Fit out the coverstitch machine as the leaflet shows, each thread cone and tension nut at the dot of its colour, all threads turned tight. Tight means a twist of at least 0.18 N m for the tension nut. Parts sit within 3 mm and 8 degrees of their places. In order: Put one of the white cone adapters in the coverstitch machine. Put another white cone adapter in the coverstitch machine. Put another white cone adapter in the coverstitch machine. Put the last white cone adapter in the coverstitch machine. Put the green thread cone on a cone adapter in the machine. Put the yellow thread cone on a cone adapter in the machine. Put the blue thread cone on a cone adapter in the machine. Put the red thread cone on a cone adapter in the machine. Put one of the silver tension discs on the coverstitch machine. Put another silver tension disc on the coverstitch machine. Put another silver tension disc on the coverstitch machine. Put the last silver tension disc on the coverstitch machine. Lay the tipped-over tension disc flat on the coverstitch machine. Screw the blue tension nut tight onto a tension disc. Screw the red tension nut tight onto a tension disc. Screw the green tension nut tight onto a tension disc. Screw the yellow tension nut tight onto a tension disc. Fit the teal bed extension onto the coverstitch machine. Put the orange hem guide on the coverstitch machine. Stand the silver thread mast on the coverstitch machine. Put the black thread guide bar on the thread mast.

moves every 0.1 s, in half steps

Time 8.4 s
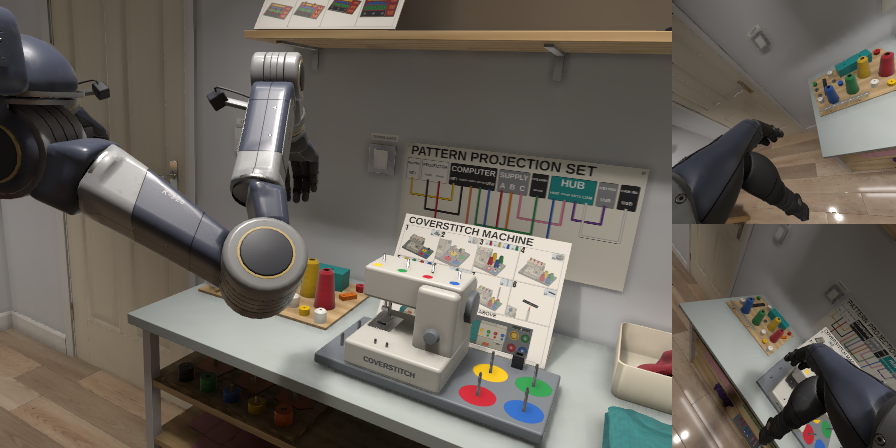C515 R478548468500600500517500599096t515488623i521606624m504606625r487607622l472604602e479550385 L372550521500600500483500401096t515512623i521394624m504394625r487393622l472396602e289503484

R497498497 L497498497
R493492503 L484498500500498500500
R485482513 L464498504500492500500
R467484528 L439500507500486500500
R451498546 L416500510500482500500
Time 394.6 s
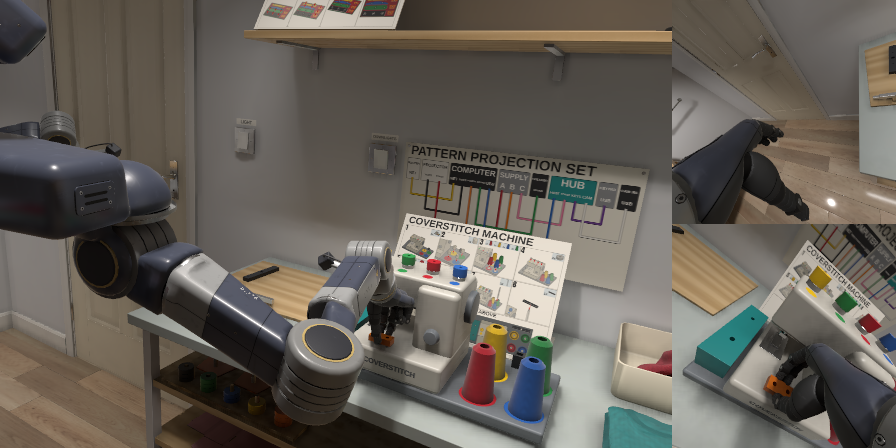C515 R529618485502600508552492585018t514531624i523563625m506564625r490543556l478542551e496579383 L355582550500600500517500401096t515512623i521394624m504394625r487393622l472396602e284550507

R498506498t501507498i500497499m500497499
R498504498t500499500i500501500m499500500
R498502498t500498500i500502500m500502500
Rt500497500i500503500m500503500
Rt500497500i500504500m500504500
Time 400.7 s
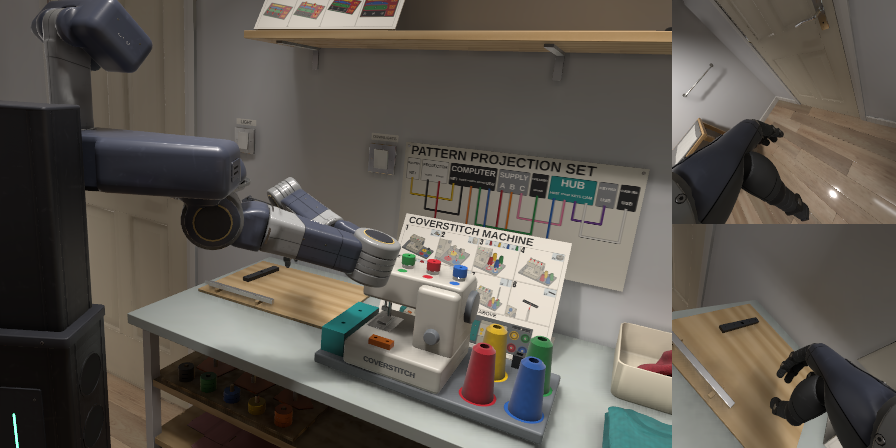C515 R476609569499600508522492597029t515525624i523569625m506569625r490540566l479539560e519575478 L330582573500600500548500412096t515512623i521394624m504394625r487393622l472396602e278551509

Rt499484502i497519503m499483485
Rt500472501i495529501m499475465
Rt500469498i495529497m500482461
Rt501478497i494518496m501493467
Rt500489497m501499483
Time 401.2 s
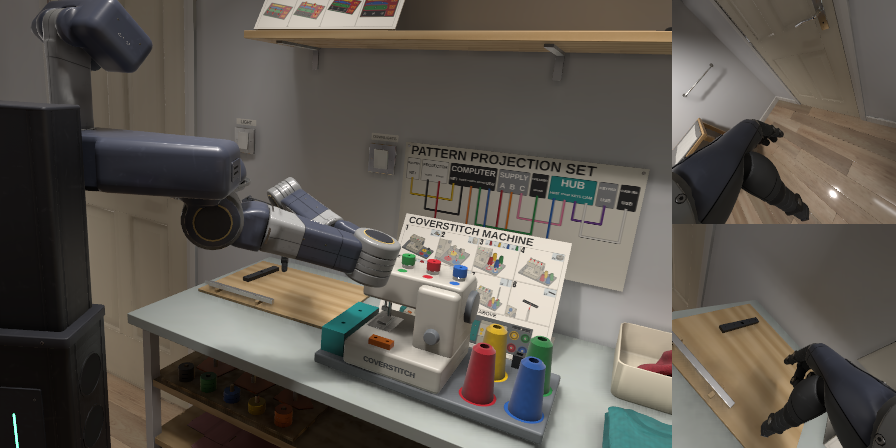C515 R476609569499600508522492597067t515492624i518603625m505544583r490540566l479539560e519575478 L330582573500600500548500412096t515512623i521394624m504394625r487393622l472396602e278551509

Ri497503499m501499492
Rm500499497
Rm500500498
hold
hold
R498494498t500502501i500497501
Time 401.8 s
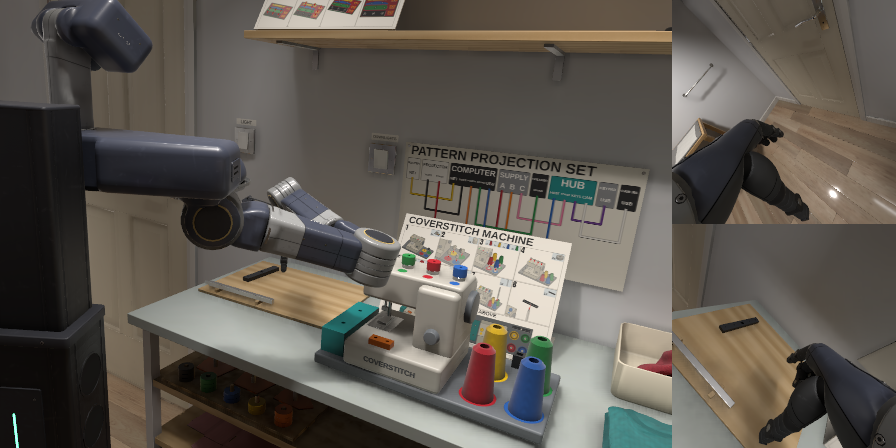C515 R476609569499600508522492597072t515488623i515605624m506544574r490540566l479539560e519575478 L330582573500600500548500412096t515512623i521394624m504394625r487393622l472396602e278551509

R496476499t500514502i500486502
R493458503500502500500t500516501i500484501
R489450506498504500500i500487500
R486446509498506500500t500509500i500490500
R479446512t500513500i500487500e497462542
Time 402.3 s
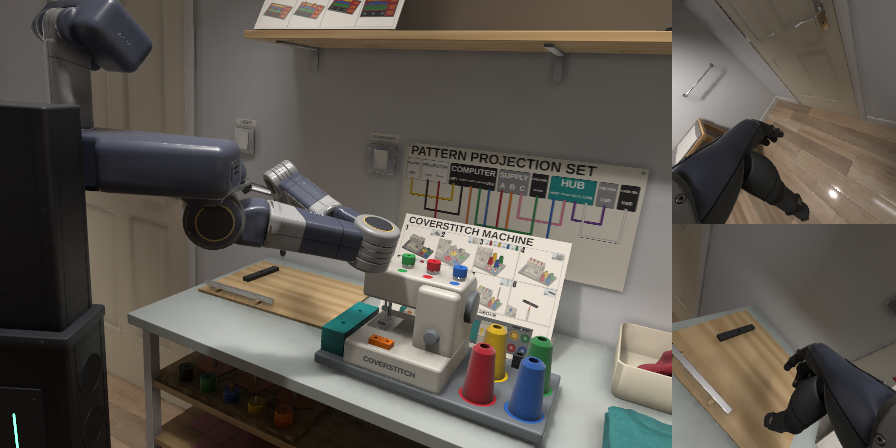C515 R474599571500600508525493597046t515505624i515587625m506544574r490540566l479539560e520569485 L330582573500600500548500412096t515512623i521394624m504394625r487393622l472396602e278551509

R474450515500504500500t500514500i500487500e494458544
R467458517498506502500i500488500
R459468518498506502500t500509500i500488500
R454484521498506500500t500509500i500495500
R451502520498508500500t500509500i500494500
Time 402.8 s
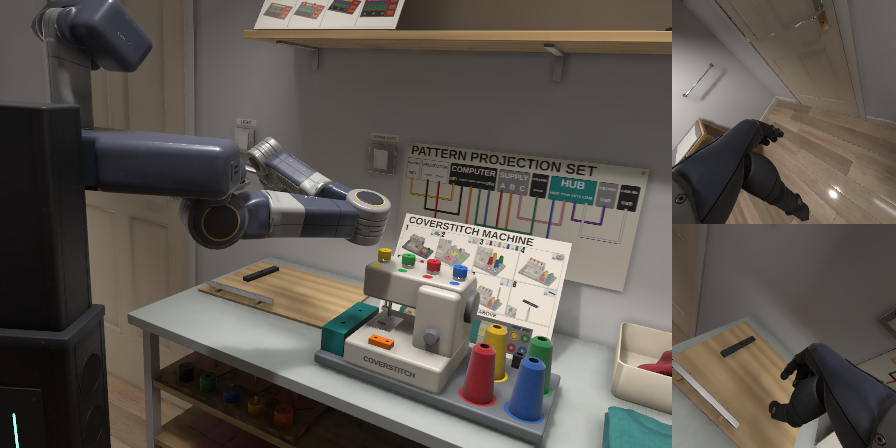C515 R465589575499600506529494596022t515520625i515570626m506543574r490540566l479539560e516560499 L330582573500600500548500412096t515512623i521394624m504394625r487393622l472396602e278550509

R451518518498508500500t500502499i500494499r500500499
R454526514498506500500t500501500i500497500r500499500e473498547
R456532513498506500500t500504499i500496499r500500499e469500546
R456534513500508500500t501511498i501492498m500500498r500500498l500500498e470508543
R456534513500508500500t500501500i500499500m500500501r500501500l501500500e466512544
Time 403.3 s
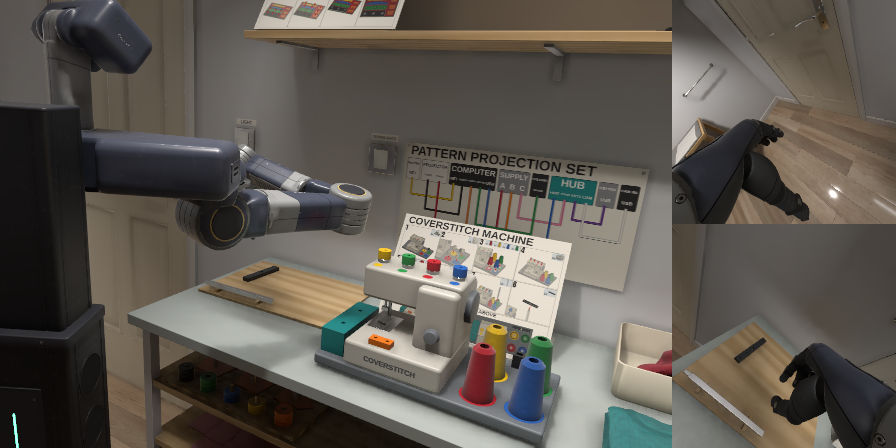C515 R452596581500600504535496593012t515527624i515565625m506543574r490540566l479539560e507560513 L330582573500600500548500412096t515512623i521394624m504394625r487393622l472396602e278550509

R457534511498506500500t500498501i499503501m500500501r500500501e467514540
R458534513498506502500l500500501e463516539
R458534513498508502500e463514537
R459536511498508500500i500501500e461514536
R457534511500506500500e460514534
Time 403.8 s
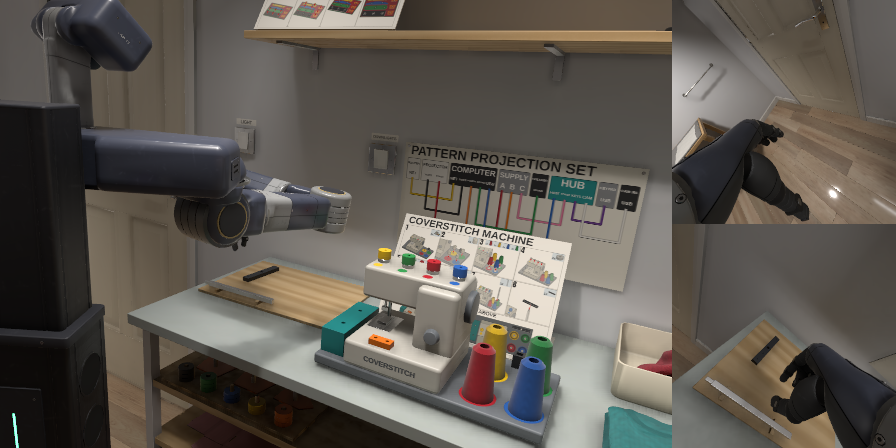C515 R439607585500600502543499590013t515527625i515566626m506543575r490540566l479539560e497564523 L330582573500600500548500412096t515512623i521394624m504394625r487393622l472396602e278550509

R456532513500506500500e460512532
R456532513498506500500
R458532513
R458534513500504500500
R459536511500506502500
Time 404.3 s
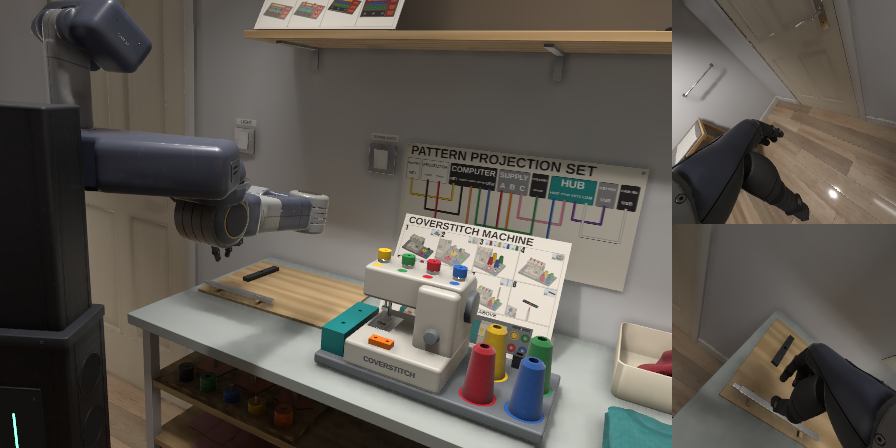C515 R427616589501600500547499588013t515527625i515566625m506544575r490540566l479539560e485568531 L330582573500600500548500412096t515512623i521394624m504394625r487393622l472396602e278551509

R463538510
R472538508e471514512
R483534504
R494520501
hold
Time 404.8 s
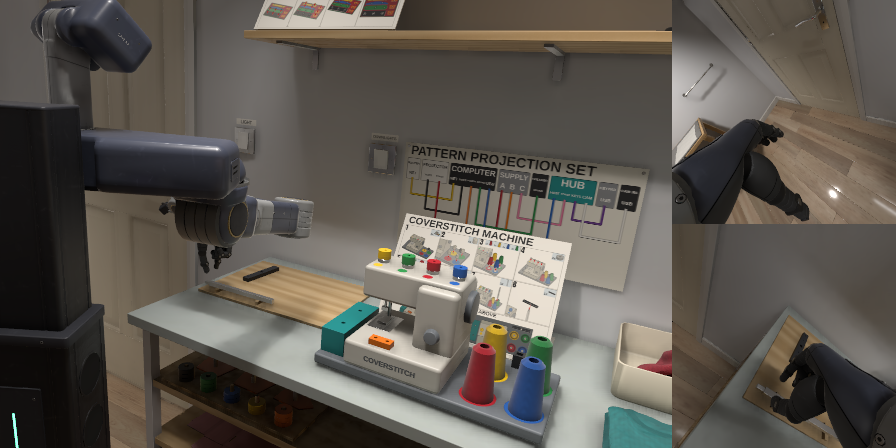C515 R420626591500600500548500587013t515527625i515566625m506544575r490540566l479539560e478572534 L330582573500600500548500412096t515512623i521394624m504394625r487393622l472396602e278551509

R500500498500502500500
hold
R500498498500500500500
R503502497
R505520497
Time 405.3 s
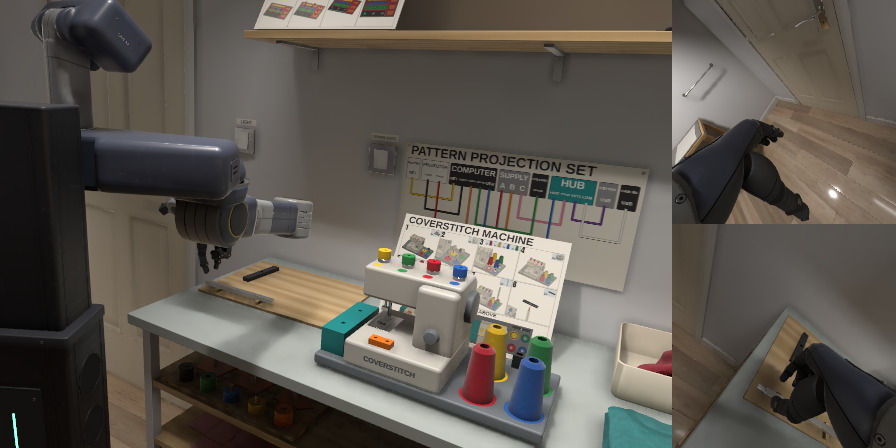C515 R420626591500600500549500587013t515527625i515566625m506544575r490540566l479539560e478573534 L330582573500600500548500412096t515512623i521394624m504394625r487393622l472396602e278551509

R505542497t500505500i500496500
R502548498t500506500i500495500
R500542498t500506500i500495500e495518497
R500524498t500505500i501495500e496506499
Rt500505500i501495500
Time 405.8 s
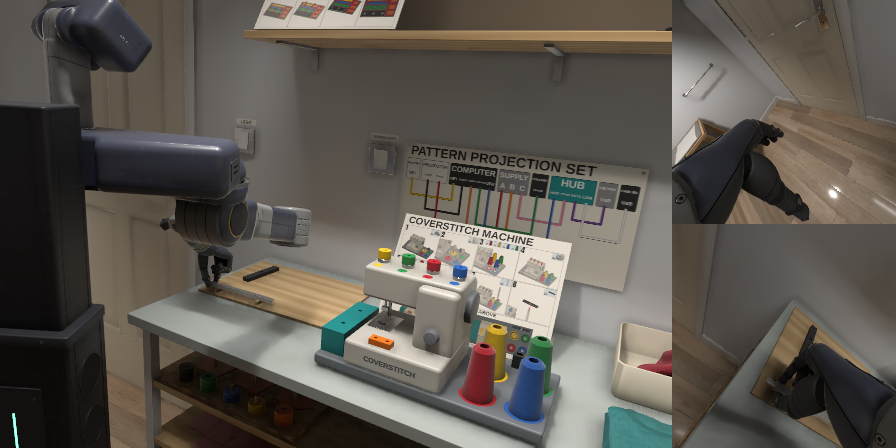C515 R420637591500600500549500587005t515533625i515561626m506543575r490540566l479539560e478577533 L330582573500600500548500412096t515512623i521394624m504394625r487393622l472396602e278550509

Rt500505500i501495500
Rt500502499i500498499
Rt501506498i501494498m500500498r500500498l500500499
R502500498t501508497i501492497m500500497r500500497l501500497
hold
Rm500500497r500500497
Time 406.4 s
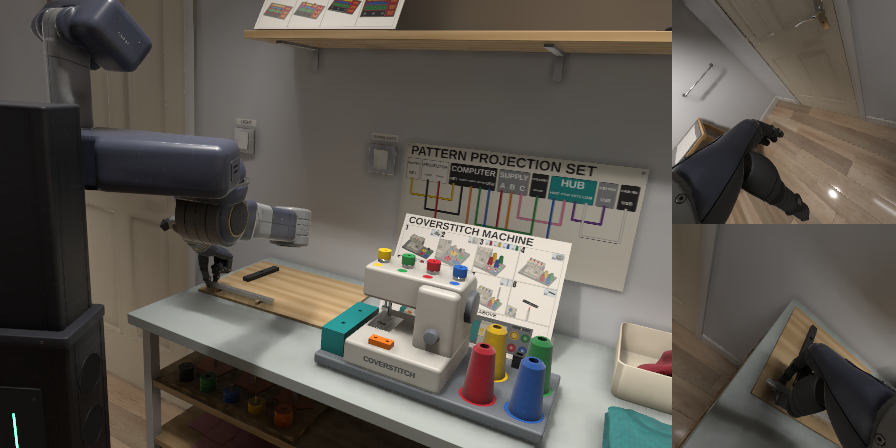C515 R420637591500600500549500587000t515536624i516558626m506544572r490540564l479539558e478577533 L330582573500600500548500412096t515512623i521394624m504394625r487393622l472396602e278550509

Rm500500497r500500497l500500498
Rm500500497l500500498
Rm500500497r500500497l500500498
Rm500500497l500501498
R501496496
